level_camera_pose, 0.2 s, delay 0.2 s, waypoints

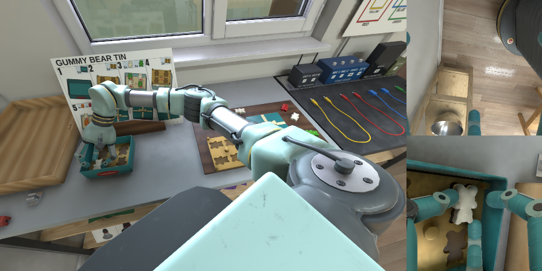R -372 489 286, -36 80 -48, -93 -30 19, 38, tips 0 -28 146, 21 12 145, -25 15 147. L -461 358 -179, 0 100 0, 58 0 82, 142, tips 0 82 147, 71 -41 147, -71 -41 147. Base. Head -37 50. Camera 526, 0 77 64, 100 0 0
R407622321464580452407470519038t500500500i500500500m500500500 L385589205500600500558500582142t500500500i500500500m500500500 B500500500 E500500

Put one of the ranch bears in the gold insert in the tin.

R407623322464580452407470520040t500498500i501500500m499501500 L385589205500600500558500581142 B500501500 E504500
